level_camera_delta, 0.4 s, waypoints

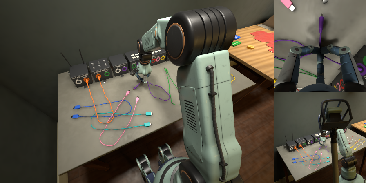R 41 547 517, 0 100 0, -15 0 99, 1, tips 0 -8 133, 8 5 134, -8 5 134. Base. Camera 589, 0 79 61, 100 0 0

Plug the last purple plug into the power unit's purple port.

R530529505500500500499t500507495i491495493m510493492 B500500500
